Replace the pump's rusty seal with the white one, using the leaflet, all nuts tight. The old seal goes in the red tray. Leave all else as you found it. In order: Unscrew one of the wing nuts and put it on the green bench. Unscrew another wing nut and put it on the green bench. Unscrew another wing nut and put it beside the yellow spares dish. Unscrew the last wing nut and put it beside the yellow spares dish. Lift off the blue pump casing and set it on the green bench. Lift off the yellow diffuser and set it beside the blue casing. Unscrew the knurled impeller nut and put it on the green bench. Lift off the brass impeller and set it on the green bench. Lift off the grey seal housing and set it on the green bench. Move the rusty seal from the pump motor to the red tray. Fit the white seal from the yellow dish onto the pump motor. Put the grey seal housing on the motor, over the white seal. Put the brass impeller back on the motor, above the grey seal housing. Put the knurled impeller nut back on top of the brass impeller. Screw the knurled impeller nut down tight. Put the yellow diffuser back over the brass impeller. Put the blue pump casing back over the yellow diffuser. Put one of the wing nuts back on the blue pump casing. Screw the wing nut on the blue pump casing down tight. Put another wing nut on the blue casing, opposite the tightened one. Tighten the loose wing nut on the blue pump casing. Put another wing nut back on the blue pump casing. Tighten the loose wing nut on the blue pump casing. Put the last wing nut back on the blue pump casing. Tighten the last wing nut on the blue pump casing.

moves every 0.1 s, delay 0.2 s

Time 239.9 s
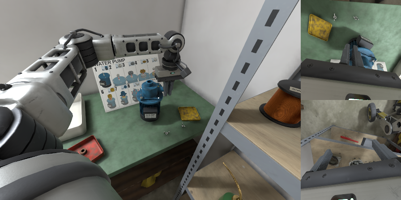C539 R587618148500600500421500562110e566497128 L522578354499600500404499472008e453524335 E539539

L533549493501497499500
L527552495501497499500
L518549497500497499500
L509542499500497500500
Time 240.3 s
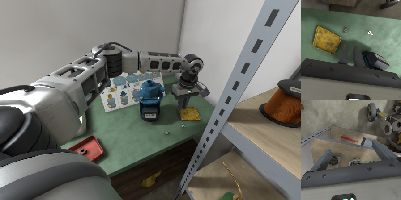C539 R587618148500600500421500562110e566497128 L539597350499600500405499468013e470532335 E539539

L503528500
L501515500
L500506500
hold
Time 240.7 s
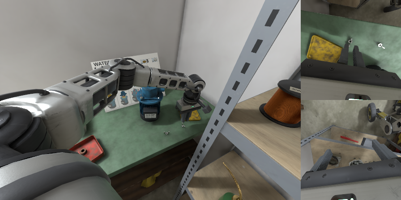C539 R587618148500600500421500562110e566497128 L545615349499600499407499464013e477541333 E539539

hold
L499509501500502499500
L500519501500503499500
L500520500500502500500
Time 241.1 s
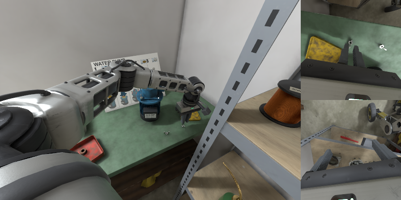C539 R587618148500600500421500562110e566497128 L545616349500600500407499464013e477542332 E539539

L500514500
L500507500
L500502500
L500500500
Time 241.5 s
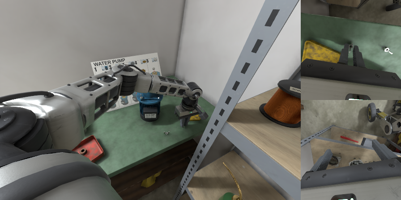C539 R587618148500600500421500562110e566497128 L545623349500600500406500467013e478546332 E539539

L500500500500500500486
hold
hold
hold
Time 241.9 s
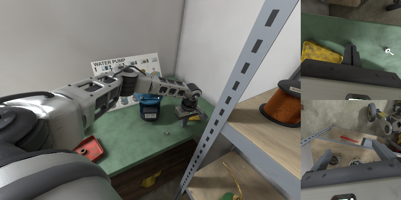C539 R587618148500600500421500562110e566497128 L545624349500600500406500467002e478546331 E539539

hold
hold
L500483500e496489503
L499464500500497500500e493479506
L497448502500482500500e489472507
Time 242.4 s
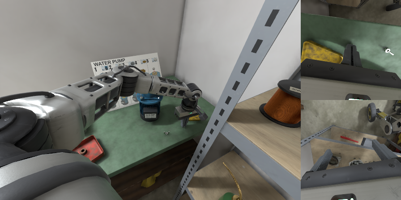C539 R587618148500600500421500562110e566497128 L545624349500600500406500467002e478546331 E539539

L493440504500466500500
L486437509500458501500
L478438513499455501500
L470443517499455500500
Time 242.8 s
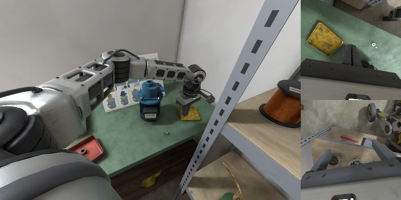C539 R587618148500600500421500562110e566497128 L542600351501600501422501437002e474535334 E539539

L464448521500455500500
L458454525500455500500
L454460528499455500500
L450468531499455501500
